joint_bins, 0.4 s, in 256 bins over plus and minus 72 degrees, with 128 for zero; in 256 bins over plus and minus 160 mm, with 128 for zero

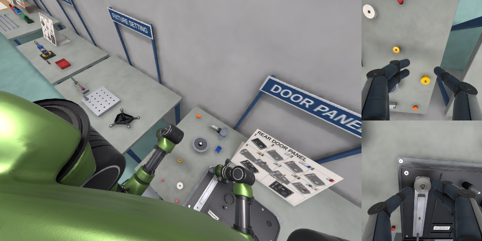R joints -8 -28 122 36 -83 105, 293 -134 91, 0 -4 -100, -14 -99 4, 41, tips 0 -29 145, 12 30 147, -12 29 146. L joints -16 -18 128 -42 -106 -103, 343 221 172, 0 0 -100, 26 97 0, 49, tips 0 34 146, 12 -32 147, -12 -32 146. Torso joints 789. Base. Camera 95 25 930, 49 20 -85, 37 -93 0

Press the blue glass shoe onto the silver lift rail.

124 141 120 124 96 84 88 128 127 129 128 128 128 128 128 128 128 128 128 128 128 128 99 128 128 128 128 128 128 128 128 128 128 128 128 128
